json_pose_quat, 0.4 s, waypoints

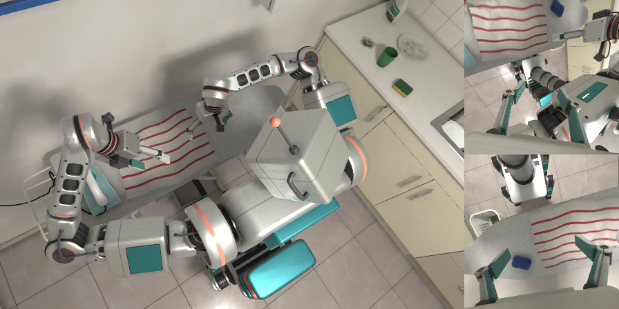R 414 64 1089, 0 0 -100, 0 100 0, 144. L 315 326 1257, -18 -51 -84, -35 -77 54, 80. Camera -42 426 2141, 28 -34 -90, -50 -85 17
{"right": {"position": [0.414, 0.064, 1.089], "rotation": [0.001, 0.000, -1.000, 0.000], "gripper": 0.144}, "left": {"position": [0.315, 0.326, 1.257], "rotation": [0.279, 0.939, -0.196, -0.036], "gripper": 0.080}}

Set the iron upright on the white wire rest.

{"left": {"position": [0.419, 0.425, 1.153], "rotation": [0.131, 0.991, -0.038, -0.010]}}
